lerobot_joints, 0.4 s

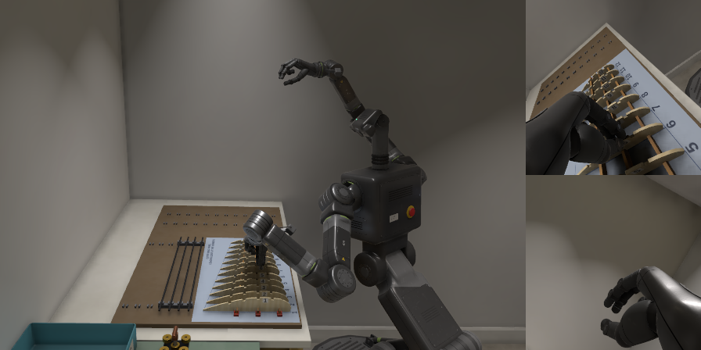R joints 130 3 -48 66 -85 51 -169, 409 180 626, 23 76 -61, 19 58 79, 14, tips 15 32 125, 23 62 125, 7 61 125, -10 40 66, -22 40 59. L joints 138 147 -83 113 111 -112 -56, 97 518 72, 5 -6 -100, -81 59 -7, 0, tips 15 -42 124, 24 -50 126, 6 -51 125, -10 -41 66, -21 -39 59. Torso joints 193. Base. Camera -977 1387 820, 74 -60 -31, -62 -79 4
{"right_j1.pos": 130.0, "right_j2.pos": 3.0, "right_j3.pos": -47.7, "right_j4.pos": 65.6, "right_j5.pos": -84.6, "right_j6.pos": 50.8, "right_j7.pos": -169.4, "right_grip.pos": 15, "right_thumb_x.pos": 14.7, "right_thumb_y.pos": 31.9, "right_thumb_z.pos": 124.6, "right_index_x.pos": 23.3, "right_index_y.pos": 61.6, "right_index_z.pos": 125.2, "right_middle_x.pos": 6.7, "right_middle_y.pos": 60.9, "right_middle_z.pos": 125.1, "right_ring_x.pos": -9.8, "right_ring_y.pos": 40.5, "right_ring_z.pos": 65.7, "right_little_x.pos": -21.5, "right_little_y.pos": 39.6, "right_little_z.pos": 59.1, "left_j1.pos": 138.2, "left_j2.pos": 146.6, "left_j3.pos": -83.2, "left_j4.pos": 113.5, "left_j5.pos": 110.9, "left_j6.pos": -112.3, "left_j7.pos": -55.7, "left_grip.pos": 0, "left_thumb_x.pos": 15.1, "left_thumb_y.pos": -41.5, "left_thumb_z.pos": 124.4, "left_index_x.pos": 23.7, "left_index_y.pos": -50.2, "left_index_z.pos": 125.6, "left_middle_x.pos": 6.1, "left_middle_y.pos": -51.5, "left_middle_z.pos": 125.1, "left_ring_x.pos": -9.8, "left_ring_y.pos": -40.5, "left_ring_z.pos": 65.6, "left_little_x.pos": -21.2, "left_little_y.pos": -39.0, "left_little_z.pos": 59.0, "t1.pos": 193.4, "forward.pos": 0.0, "left.pos": 0.0, "turn_left.pos": 0.0}

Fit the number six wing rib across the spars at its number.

{"right_j1.pos": 129.9, "right_j2.pos": 3.0, "right_j3.pos": -47.7, "right_j4.pos": 65.7, "right_j5.pos": -84.7, "right_j6.pos": 50.8, "right_j7.pos": -169.4, "right_grip.pos": 15, "right_thumb_x.pos": 14.7, "right_thumb_y.pos": 31.9, "right_thumb_z.pos": 123.9, "right_index_x.pos": 23.5, "right_index_y.pos": 62.0, "right_index_z.pos": 125.4, "right_middle_x.pos": 6.7, "right_middle_y.pos": 61.4, "right_middle_z.pos": 125.1, "right_ring_x.pos": -9.9, "right_ring_y.pos": 40.9, "right_ring_z.pos": 65.1, "right_little_x.pos": -21.3, "right_little_y.pos": 39.5, "right_little_z.pos": 58.9, "left_j1.pos": 141.7, "left_j2.pos": 146.8, "left_j3.pos": -82.8, "left_j4.pos": 114.1, "left_j5.pos": 109.5, "left_j6.pos": -115.1, "left_j7.pos": -54.7, "left_grip.pos": 0, "left_thumb_x.pos": 16.2, "left_thumb_y.pos": -54.7, "left_thumb_z.pos": 119.8, "left_index_x.pos": 22.1, "left_index_y.pos": -44.2, "left_index_z.pos": 123.1, "left_middle_x.pos": 5.3, "left_middle_y.pos": -46.0, "left_middle_z.pos": 122.1, "left_ring_x.pos": -9.8, "left_ring_y.pos": -40.5, "left_ring_z.pos": 62.6, "left_little_x.pos": -21.2, "left_little_y.pos": -40.1, "left_little_z.pos": 55.3, "t1.pos": 194.0, "forward.pos": 0.1, "left.pos": -0.1, "turn_left.pos": 0.0}
